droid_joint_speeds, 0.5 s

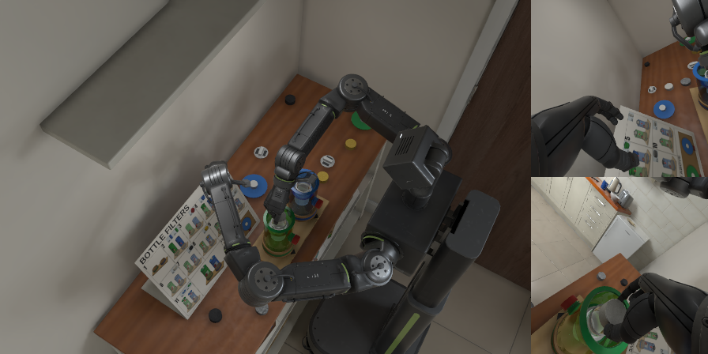R joints 102 13 -98 102 109 -46 -14, 392 131 216, 0 1 -100, -12 99 1, 24, tips 12 14 104, 13 63 105, 6 38 52, -8 34 48, -18 34 43. L joints 115 50 -100 90 113 -63 -13, 562 179 333, 0 0 -100, -62 79 0, 55, tips 13 -5 105, 20 -73 106, 5 -72 105, -8 -34 56, -18 -33 50. Torso joints 706. Base. Camera 21 826 1704, 28 -45 -85, -85 -53 0

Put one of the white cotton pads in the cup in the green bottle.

[-0.03, -0.01, -0.07, 0.01, -0.04, 0.07, 0.00, 0.90, -0.001, -0.007, 0.002, -0.001, 0.004, 0.001, 0.000, 0.000, 0.000, 0.000, 0.003, -0.001, -0.001, 0.002, 0.000, 0.00, 0.00, 0.00, 0.00, 0.00, 0.00, 0.00, 0.32, 0.000, 0.000, 0.000, 0.000, 0.000, 0.000, 0.000, 0.000, 0.000, 0.000, 0.000, 0.000, 0.000, 0.000, 0.000, 0.002, 0.000, 0.000, 0.000]
